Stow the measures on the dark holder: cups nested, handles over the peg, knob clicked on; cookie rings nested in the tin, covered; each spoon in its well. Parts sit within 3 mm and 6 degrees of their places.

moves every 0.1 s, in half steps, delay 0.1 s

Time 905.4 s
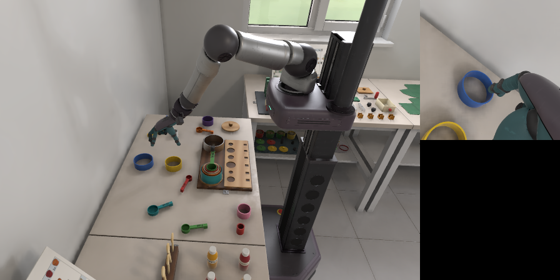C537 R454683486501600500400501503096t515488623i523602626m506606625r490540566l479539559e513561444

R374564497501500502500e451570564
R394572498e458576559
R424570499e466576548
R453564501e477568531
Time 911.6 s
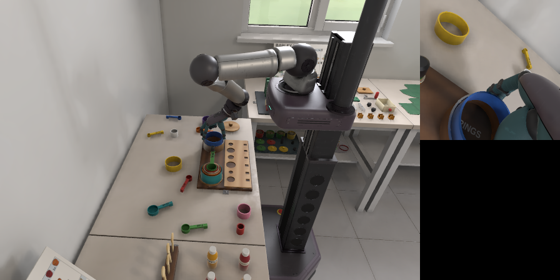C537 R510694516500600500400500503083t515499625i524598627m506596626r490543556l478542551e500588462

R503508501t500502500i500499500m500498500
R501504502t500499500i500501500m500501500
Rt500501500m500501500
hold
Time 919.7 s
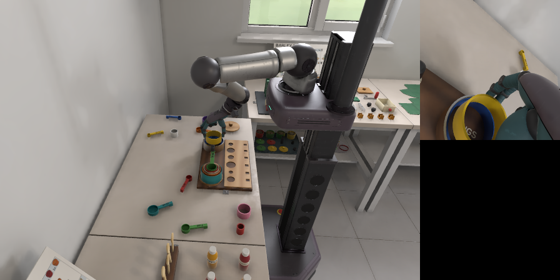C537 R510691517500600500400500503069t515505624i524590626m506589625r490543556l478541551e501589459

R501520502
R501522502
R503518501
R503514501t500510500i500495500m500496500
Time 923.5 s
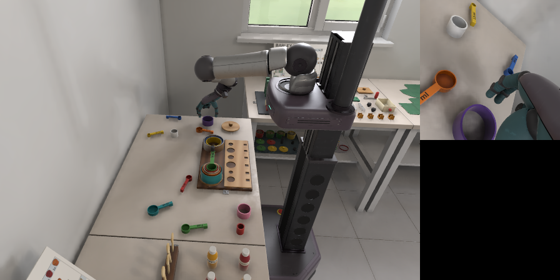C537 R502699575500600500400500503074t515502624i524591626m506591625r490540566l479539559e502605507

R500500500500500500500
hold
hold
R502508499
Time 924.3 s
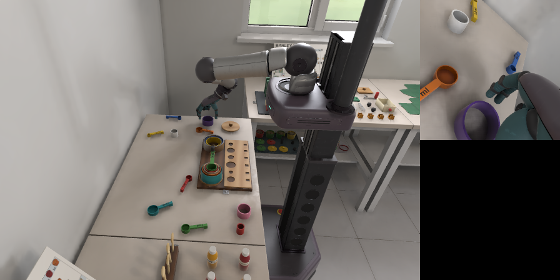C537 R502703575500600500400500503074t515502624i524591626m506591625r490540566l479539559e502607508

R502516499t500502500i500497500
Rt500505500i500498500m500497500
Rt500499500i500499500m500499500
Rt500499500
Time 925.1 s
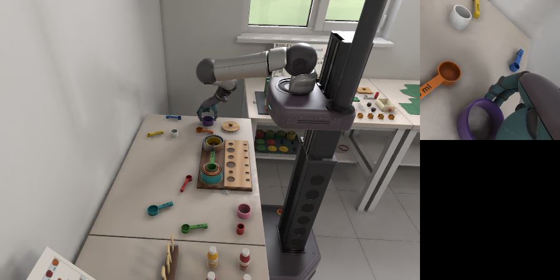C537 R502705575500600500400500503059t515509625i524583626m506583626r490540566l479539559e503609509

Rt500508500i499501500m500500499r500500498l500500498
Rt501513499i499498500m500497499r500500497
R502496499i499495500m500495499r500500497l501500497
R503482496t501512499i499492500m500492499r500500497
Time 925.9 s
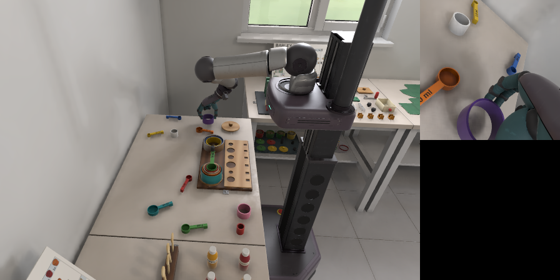C537 R503700573500600500400500503057t515510625i524583625m506583625r490540560l479540554e502606507

R516430387
R519440370e481448384
R522450360r499501498l500501499
R524462354
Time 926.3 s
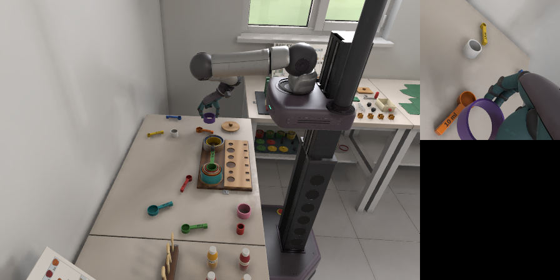C537 R505689557500600501400500503057t515511625i524583626m506583625r490541558l479540553e498598493

R523472353e504454376
R523480351r500502499l500501499e512458369
R522490353
R521508370
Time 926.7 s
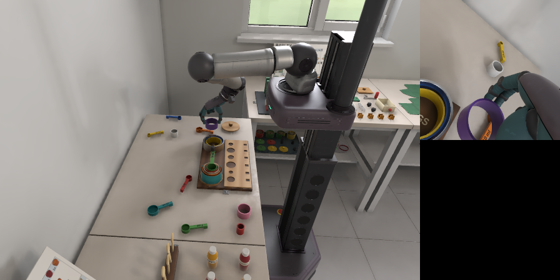C537 R508685535500600501400500503057t515511625i524583626m506583625r490542556l478541551e498591474

R519526393
R516540428
R510542457e510522471
R506532481
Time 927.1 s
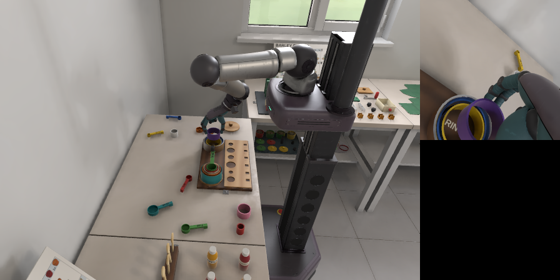C537 R510689518500600500400500503057t515511625i524583626m506583625r490543556l478542551e501588460

hold
hold
hold
hold
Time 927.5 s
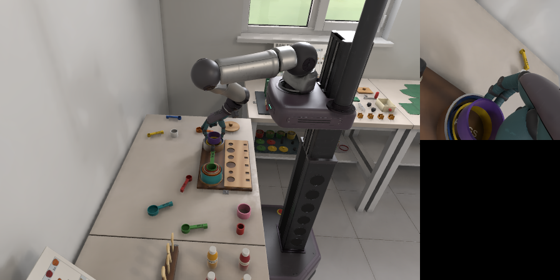C537 R510692517500600500400500503057t515511625i524583626m506583625r490543556l478542551e502591458

hold
R501502502
R499506503
R499514503
R499522503
R501522502
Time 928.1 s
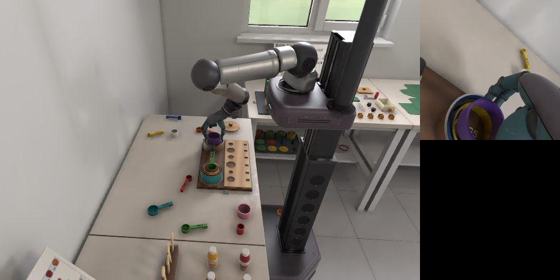C537 R510693517500600500400500503057t515511625i524583626m506583625r490543556l478542551e502591459

R503518501t501510499i499495499m500495499
Rt500503500i500498500m500498500
Rt500499500i500501500m500501500
Rt500497500i500504500m500503500
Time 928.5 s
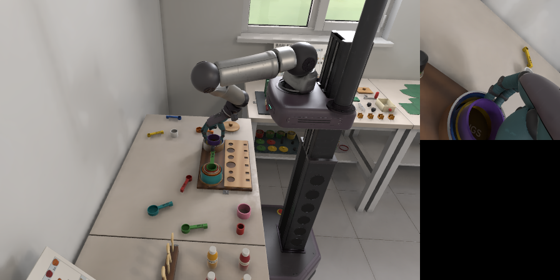C537 R510696517500600500400500503059t515509624i524583625m506583625r490543556l478542551e501593460

R501500502t500496500i500505500m500505500
hold
Ri500501500r500499502l500499501
Rr500498506l500499503
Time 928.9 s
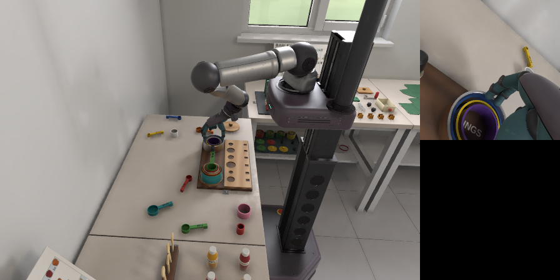C537 R510696517500600500400500503067t515506625i524588625m506588625r490543556l478542551e501594460

Rr500499505l501497504
Rr500499503l501499505
Rr500500502
Rr500500502l500500503
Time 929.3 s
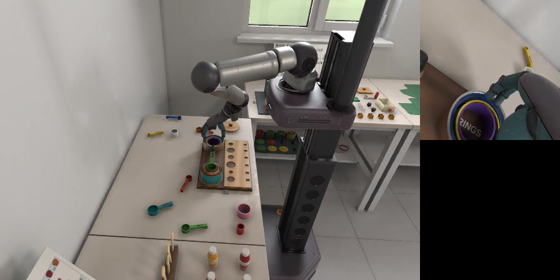C537 R510696517500600500400500503068t515505625i524588625m506588625r490541561l479539556e501594460

Rr500500502
Rr500500502l500500502
Rr500500502
R502496499t500498500i500502500m500502500
R499480498r500499501
R496460493r500499501
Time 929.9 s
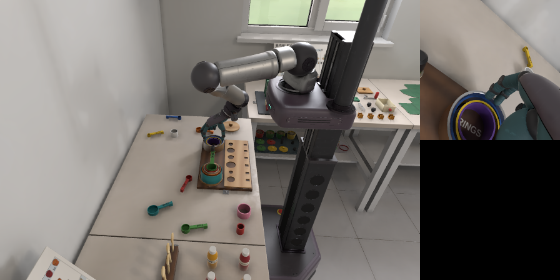C537 R510696517500600500400500503068t515505625i524588625m506589625r490541565l478539559e501593460

R483438479
R474426466
R476438469e511398481
R486460480e501400524
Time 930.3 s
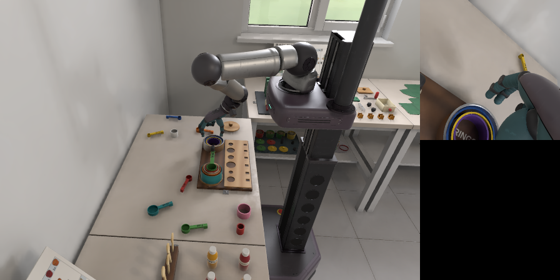C537 R507687514500600500400500503071t515504625i524590625m506590625r490540566l478539559e502585456

Re491406567
Re489410599
Re491414609
Re497422613
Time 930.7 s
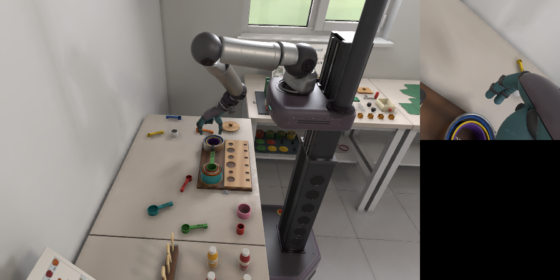C537 R506684512500600500400500503071t515504625i524590625m506590625r490540566l478539559e502571462

R502498499t500501500i499499500m500499500e505426614
R486486480t500504500i499496500m500495500e516420574
R462468450i500496500
R438458415t500502500i500499500m500499500
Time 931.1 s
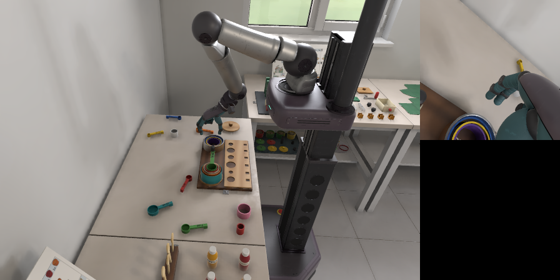C537 R505683511500600500400500503067t515506625i523587625m506587625r490540566l478539559e502559479

R426464389t500507500i500497500m500497500r500500499l501500499
R428476375t500502500i500499500m500498500r500500501l501500500
R434488365t500507500i500496500m500495500r500500499l500500499
R451496359t500498500i500501500m500501500r500500501l500500501e551474386
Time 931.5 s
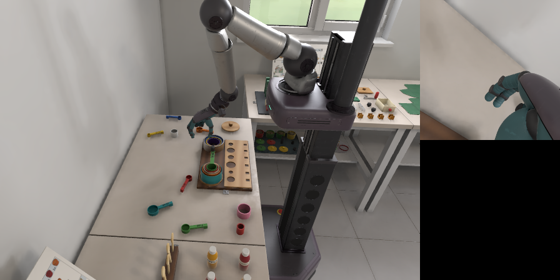C537 R494678495500600500400500503059t515510625i524585625m506584625r490540566l479539559e509547470

R470502352i500501500e555486380
R494504351e563496373
R521508352
R544510358
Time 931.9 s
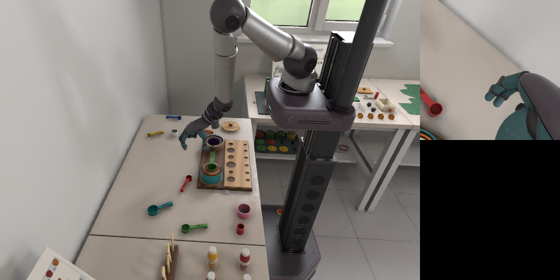C537 R489679476500600500400500503061t515509625i524585625m506585625r490540566l479539560e517543452

R565512365
R581514375
R594518383
R604520389
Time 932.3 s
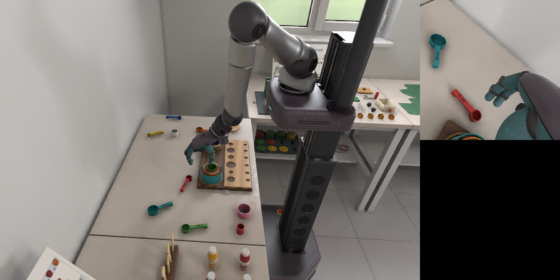C537 R498681452500600500400500503062t515509625i524585625m506585625r490540566l479539560e529544434

R609524395
R613528400e627526404
R616532405
R618538409
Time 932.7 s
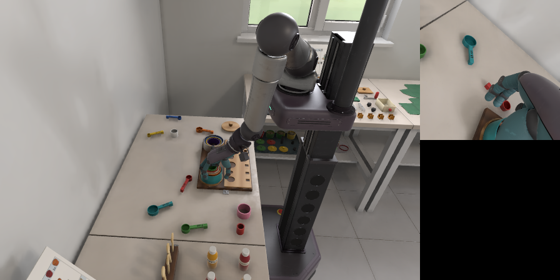C537 R514684436500600500400500503062t515509625i524585625m506585625r490540566l479539560e545548418

R617546411
R606552421
R594558434
R572558451
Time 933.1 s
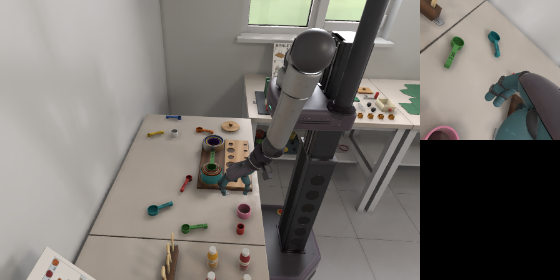C537 R531691422499600500400499503062t515509625i524585625m506585625r490540566l479539560e564553408

R549554467
R527542482
hold
hold
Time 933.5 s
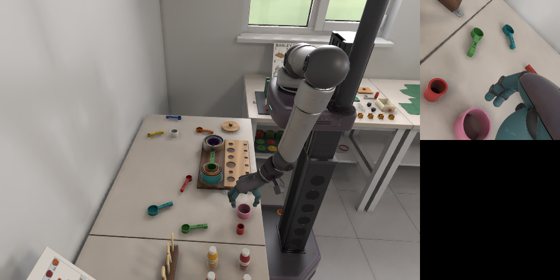C537 R539699417500600500400500503062t515509625i524585625m506585625r490540566l479539560e573561403

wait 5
R499500503
hold
hold
R499508503e507510496
R499516503
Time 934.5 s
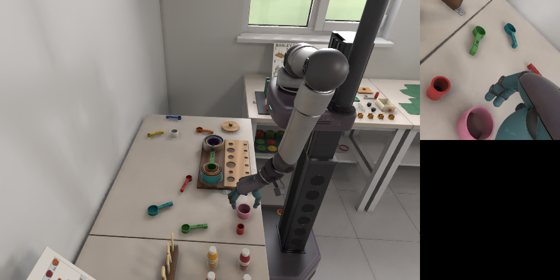C537 R539700416500600500400500503062t515509625i524585625m506585625r490540566l479539560e573563403

R499522503
R501524502
R501520502t500505500i500498500m500498500r500500499l500500499
R501516502t500502500r499500500l500499500
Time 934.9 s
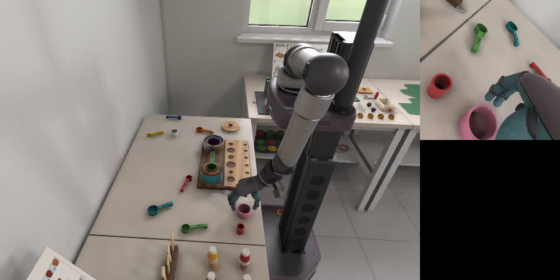C537 R539703417500600500400500503062t515509625i524585625m506585625r490540566l479539560e573566402

Rt500504500i500498500m500497500r500500499
Rt500499500i500499500m501500500r500500501
Rm501500500
Rt500505500i500494500m500494500
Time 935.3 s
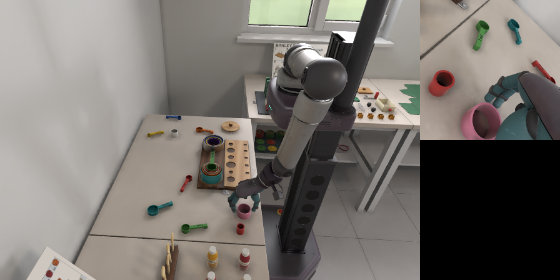C537 R539705417500600500400500503057t515511625i524583625m506583625r490540566l478539560e573568401

Rt500511500i500488500m500488500
Rt500511500i500488500m500488500
Rt500502500i500500499m500500499r500500499
Rt501508498i499500499m500500498r500500498l501501498
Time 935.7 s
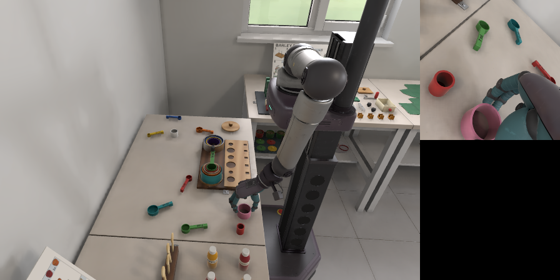C537 R539705417500600500400500503046t515514625i524575626m507575626r490540567l478539560e573568401

Rt501514497i499498499m499498498r500500497
R499496503i499495500m500495499r500500497l501501497
R496480506i500492500m500492499r500500497
R489460510t500511499r500500497l500500498
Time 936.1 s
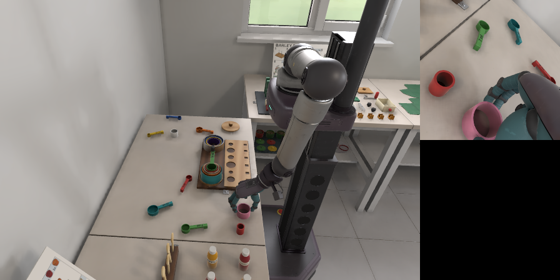C537 R539705417500600500400500503046t515518624i524578625m506578625r490540563l479540557e573568401

R473438522i499492499r500500497l500500498
R452422539r500500497l500500498
R428416558
R411420573t501514498i499495499m500494499r500501497l500501498
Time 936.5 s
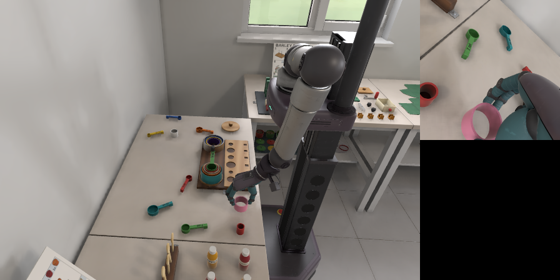C537 R536698419500600500400500503045t515516624i524576626m506576625r490540560l479540555e570561404

R397428586
R391438591
R387446598i500494499r500501498l500501498
R387452602
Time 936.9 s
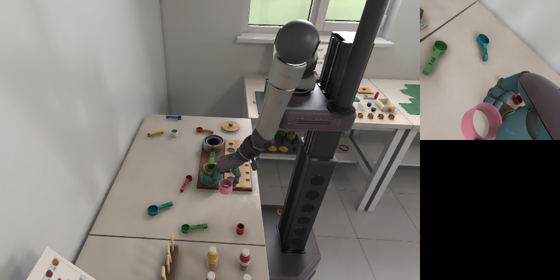C537 R519685432500600500400500503046t515516624i523577625m506577625r490541558l478541553e556550412

R391458609
R395462614r499502499
R403468621
R411472626
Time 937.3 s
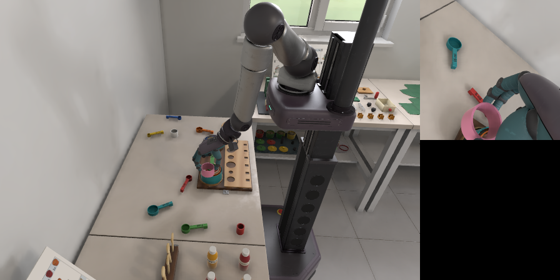C537 R502679448500600500400500503045t515516624i524577625m506577625r490542556l478542551e538543426

R425476637e413480618
R442478644
R468482652
R492484656
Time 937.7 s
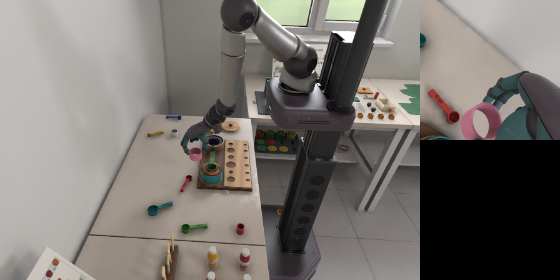C537 R490676468500600500400500503045t515516624i524577625m506577625r490543556l478542551e524540444

R522490654
R545492650
R566498644e455520613
R578506636
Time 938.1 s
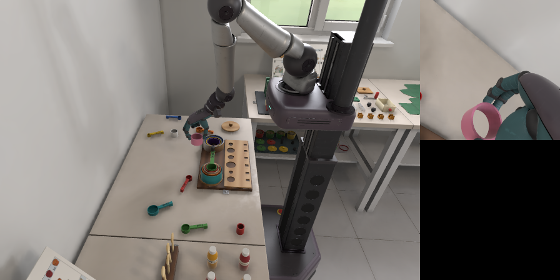C537 R492674491500600500400500503045t515516624i524577625m506577625r490543556l478542551e515539464

R584526626
R584550612
R574572591
R558584568
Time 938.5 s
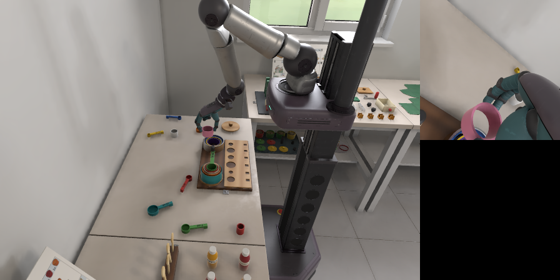C537 R503677508500600500400500503045t515516624i524577625m506577625r490543556l478542551e507547480

R536580542
R522566523
R512544510
hold
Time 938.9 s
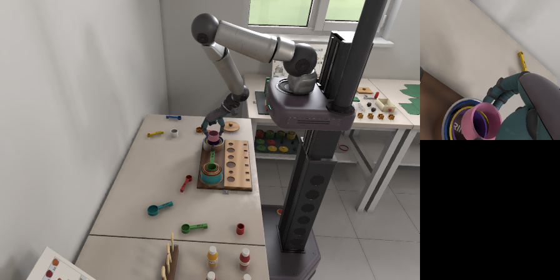C537 R510690517500600500400500503045t515516624i524577625m506577625r490543556l478542551e501564491

Rt502513498i499494499
hold
hold
hold
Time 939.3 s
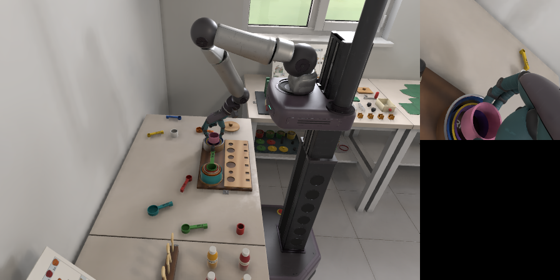C537 R510692517500600500400500503045t516516624i524577625m506577625r490543556l478542551e500567493

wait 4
R503502501e496504493
R503506501
R503512501
R503518501
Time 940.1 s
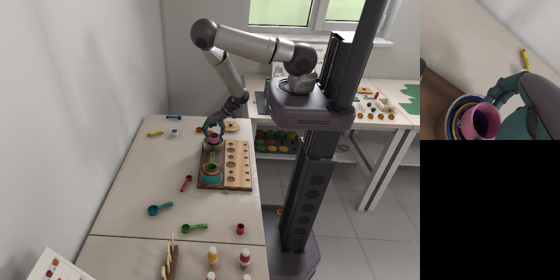C537 R510693517500600500400500503045t516516624i524577625m506577625r490543556l478542551e500568492

R502522499
R503524501
R503522501
R503516501t500510499i499495500m500495499
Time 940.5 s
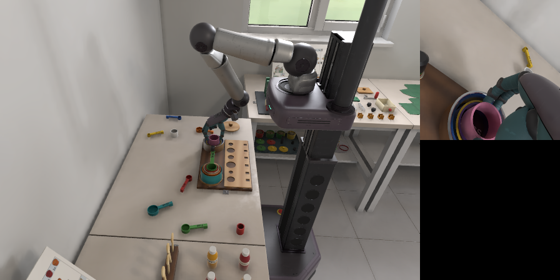C537 R510695517500600500400500503045t516516624i524577625m506577625r490543556l478542551e499571492

Rt500503500i500498500m500498500
Rt500499500i500501500m500501500
Rt500497500i500503500m500503500
Rt500496500i500505500m500505500
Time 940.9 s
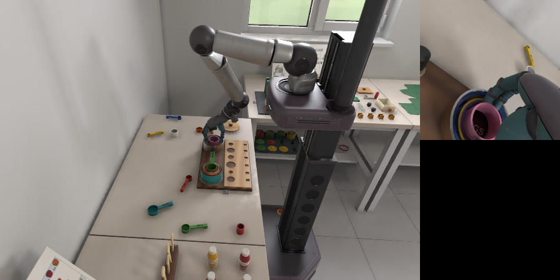C537 R510698517500600500400500503048t516515625i524578625m506578626r490543556l478542551e498573493

hold
Ri500502500m500503500r500499502l500499501
Rr500498506l501498505
Rr500499504l500499504
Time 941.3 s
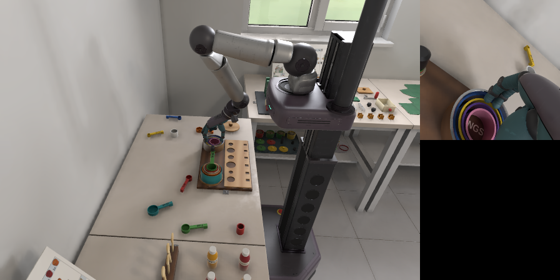C537 R510698517500600500400500503056t516511625i524582625m506582626r490542557l478541552e498573493

Rt499500500r501497504l500499503
Rr500498504l500500502
hold
Rr500500502l501500502
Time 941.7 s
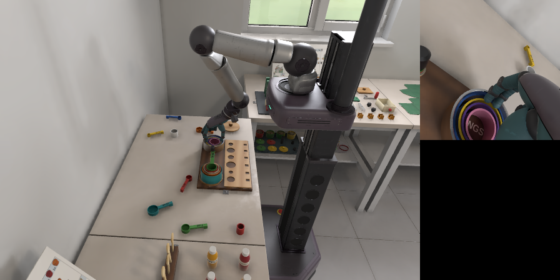C537 R510698517500600500400500503056t515511625i524582625m506583626r490539563l478540556e498573493

Rr500500502
Rr500501502l500500502
Rl500500502
R500492500
R498484501
R479484499
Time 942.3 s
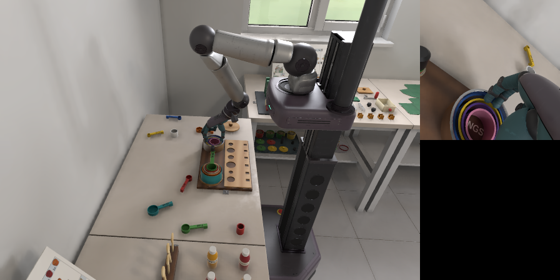C537 R510697517500600500400500503056t515511625i524582625m506583626r490540566l478540559e499573493

R462488499
R443494497
R438498497
R452508497
